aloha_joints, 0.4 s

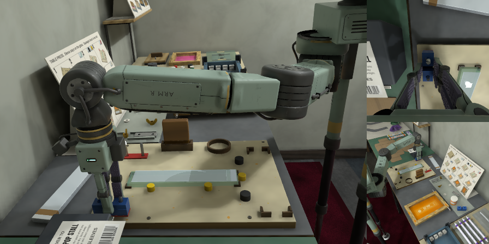R joints -68 99 86 60 84 98 7, 742 392 54, 0 0 -100, 0 -100 0, 23. Torso joints 585. Base. Camera 529 888 454, 9 -90 -42, -100 -7 -7
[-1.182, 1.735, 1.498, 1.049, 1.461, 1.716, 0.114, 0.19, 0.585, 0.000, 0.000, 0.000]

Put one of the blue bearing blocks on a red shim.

[-1.183, 1.732, 1.500, 1.050, 1.462, 1.713, 0.114, 0.28, 0.585, 0.000, 0.000, 0.000]
